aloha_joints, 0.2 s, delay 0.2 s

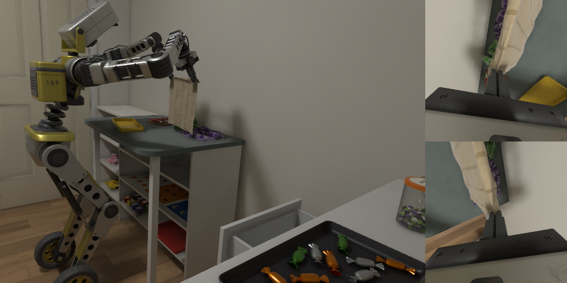R joints 105 58 -74 101 81 -93 -48, 515 -288 1110, 52 0 -85, 85 -1 52, 2. L joints 107 -3 -76 71 71 -98 -19, 516 -81 1111, 53 -1 -85, -85 1 -53, 2. Torso joints 355. Base. Camera -371 -1454 1142, 65 73 -23, 76 -65 7
[1.862, -0.057, -1.326, 1.243, 1.236, -1.714, -0.337, 0.02, 1.827, 1.006, -1.297, 1.762, 1.418, -1.626, -0.831, 0.02, 0.355, 0.000, 0.000, 0.000]

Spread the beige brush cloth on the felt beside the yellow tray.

[1.859, -0.050, -1.324, 1.250, 1.235, -1.713, -0.337, 0.04, 1.827, 1.004, -1.298, 1.764, 1.414, -1.628, -0.827, 0.03, 0.355, 0.000, 0.000, 0.000]
